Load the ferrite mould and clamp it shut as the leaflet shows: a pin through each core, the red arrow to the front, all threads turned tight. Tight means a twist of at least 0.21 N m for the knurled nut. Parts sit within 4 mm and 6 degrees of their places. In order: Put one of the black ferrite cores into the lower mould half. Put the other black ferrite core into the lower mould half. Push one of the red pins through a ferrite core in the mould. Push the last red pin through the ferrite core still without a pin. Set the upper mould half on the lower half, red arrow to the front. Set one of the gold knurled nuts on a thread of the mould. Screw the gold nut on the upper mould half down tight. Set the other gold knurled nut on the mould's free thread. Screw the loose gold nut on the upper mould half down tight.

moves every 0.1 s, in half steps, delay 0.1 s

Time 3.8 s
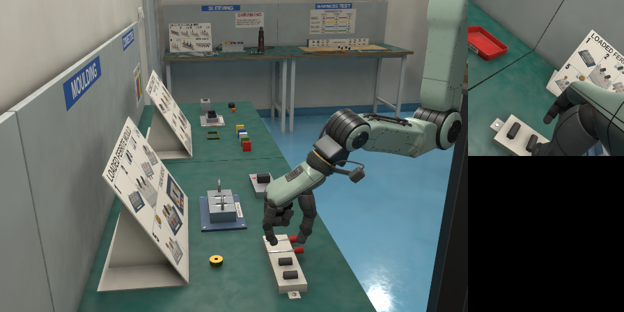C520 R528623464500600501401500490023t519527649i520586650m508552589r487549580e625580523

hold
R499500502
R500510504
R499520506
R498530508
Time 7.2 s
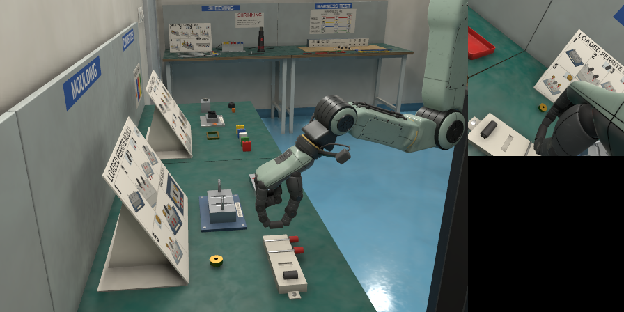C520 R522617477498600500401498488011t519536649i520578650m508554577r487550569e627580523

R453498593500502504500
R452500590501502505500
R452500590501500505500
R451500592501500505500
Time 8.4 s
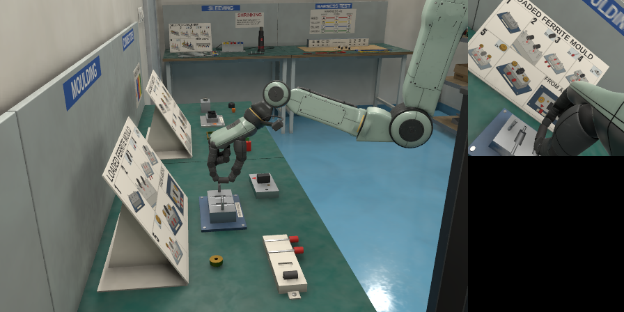C520 R491617538489599498401489488012t519536649i520578650m508555576r486552568e610579525

R485510528
R493512512
R499510502
hold
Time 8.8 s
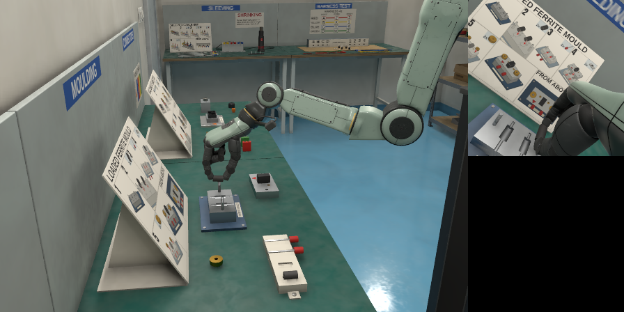C520 R488619543488599498401488489012t519536649i520578650m508555576r486552568e605578527

hold
R500500500
hold
R500504500
R501512498
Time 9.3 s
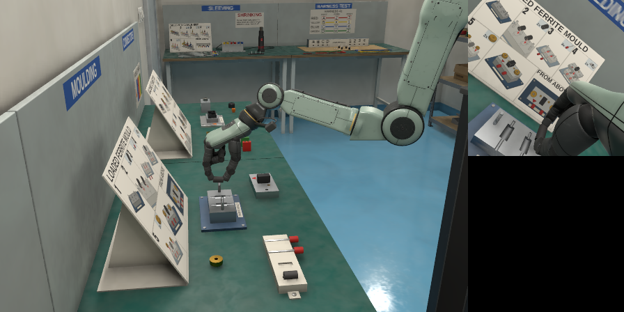C520 R488620543488599499401488489012t519536649i520578650m508555576r486552568e606578527

R502522497
R500530496
R500532496
R502530497
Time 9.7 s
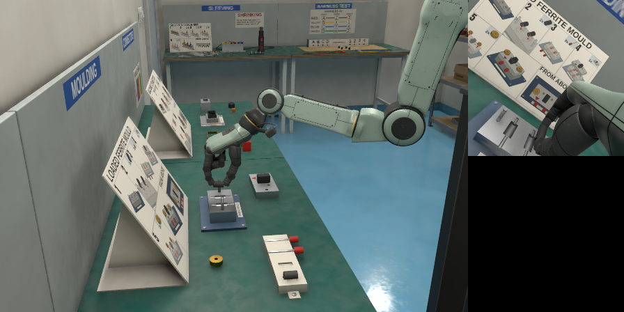C520 R488624543488599499401488489012t519536649i520578650m508555576r486552568e606578527

R501524498
R501518498
R503512499
R506506501
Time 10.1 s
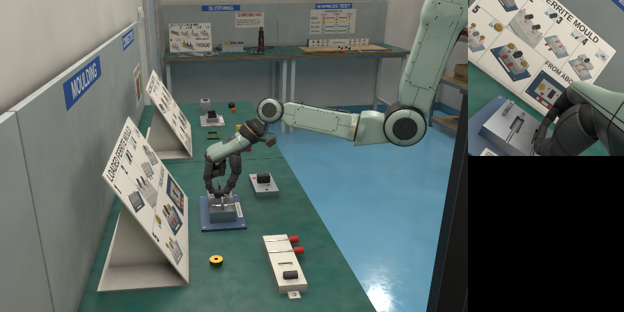C520 R489630542488599499401488489012t519536649i520578650m508555576r486552568e607578526

R506504501502500497500
R502504501502500489500
R498506499500500484500t502511497
R494506499502500485500
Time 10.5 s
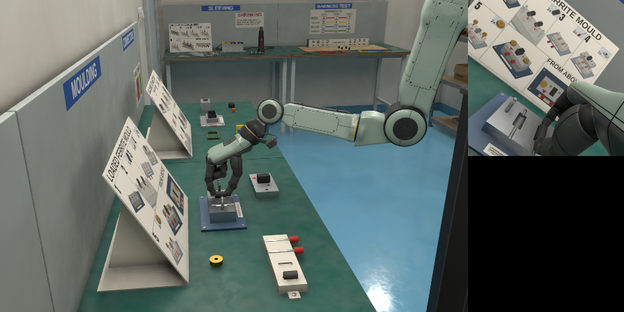C520 R490631542492600499401492489011t519536649i520578650m508555576r486552568e606578527

R496504500502500489500
hold
hold
Rt501508498i501492498
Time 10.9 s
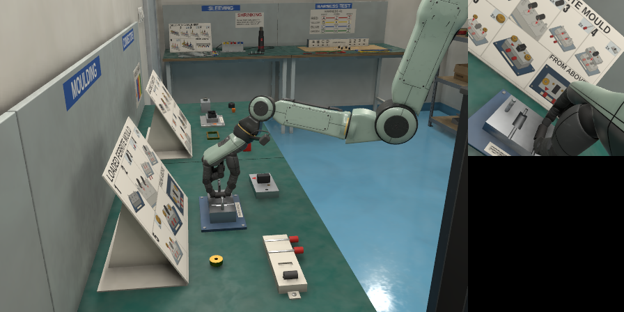C520 R489631542500600500401500489012t520536649i520578650m508554576r486552568e602577528

Rt500503499i500497499
Rt500499500i500501500
hold
Ri500501500
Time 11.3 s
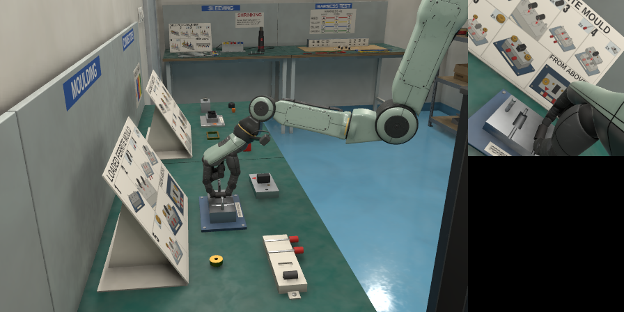C520 R489631542500600500401500489014t520534649i520579650m508554576r486552568e602577528

Rt500499500i500501500
Rt500497500i499503500
Rt500492500i499508500m500499504r500499503
Rt500491500i499509500m500498508r500499506
Rt499492500i499505500m500498509r500499506
Rt500494500i500502500m500499508r501499506
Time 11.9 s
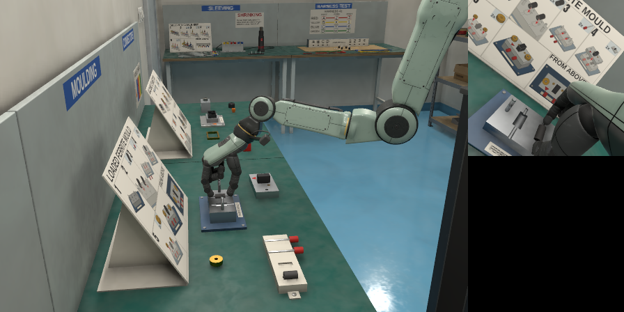C520 R489631542500600500401500489021t520528648i520585650m508553580r486551571e602577528

Rt500499500m500500505r501498505
Rt500502500r500498504
R498498499t500503500m500501502r500499503
R500496500i499502501
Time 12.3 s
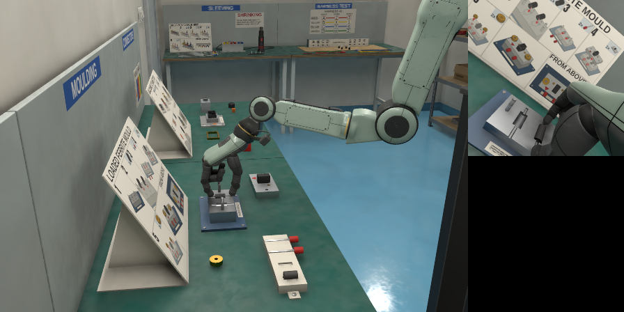C520 R489631542500600500401500489025t520524649i520585650m508552588r487549578e602577528

R500496500
Ri500499500
hold
hold
R500488500i500499500
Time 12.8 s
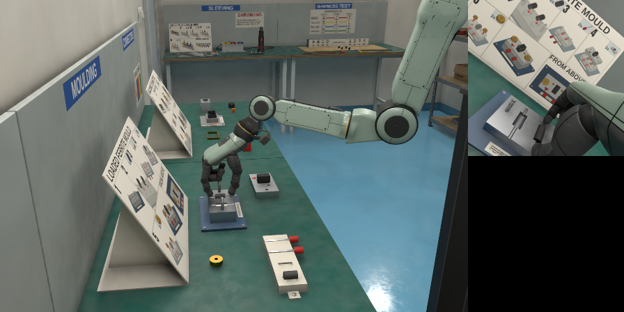C520 R489631542500600500401500489024t520526649i520586650m508553589r487548580e602577528

R500474500
R500460496
R504452489
R513452471
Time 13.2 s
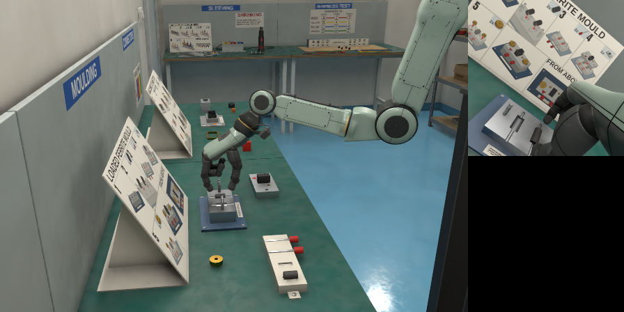C520 R489626542499600500401499489024t520526649i520586650m508553589r487548580e602577527

R525460447
R534478425
R541492408
R545500403
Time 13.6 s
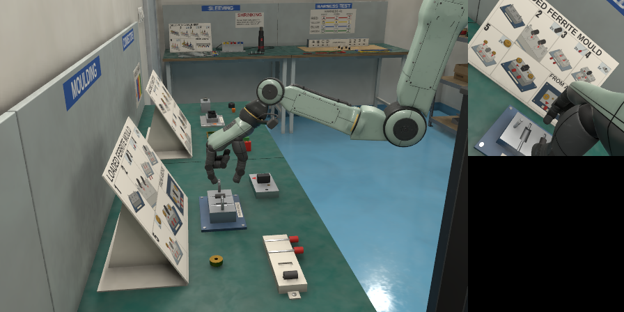C520 R494617531499600500401499489024t520526649i520586650m508553589r487548580e607578524

R545502403
R545502403
R545500403
R545500403
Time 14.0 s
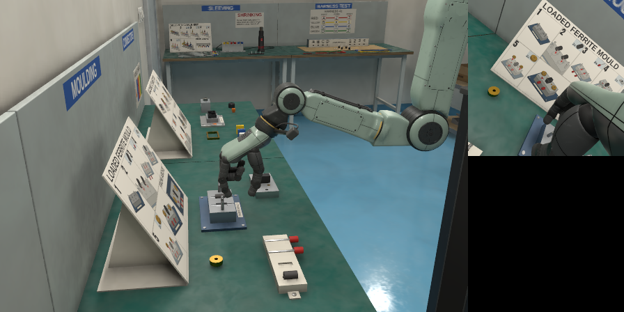C520 R504617509499600501401499489024t520526649i520586650m508553589r487548580e617580521

R545500403
R545502403
R545502403
R545500403
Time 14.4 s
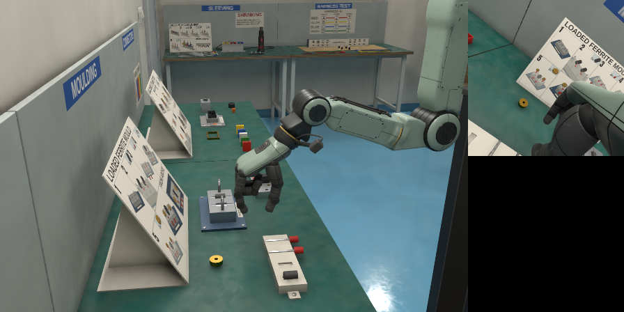C520 R514617488499600501401499489024t520526649i520586650m508553589r487548580e623580521

R545500403
R542504406
R539508416
R529516436
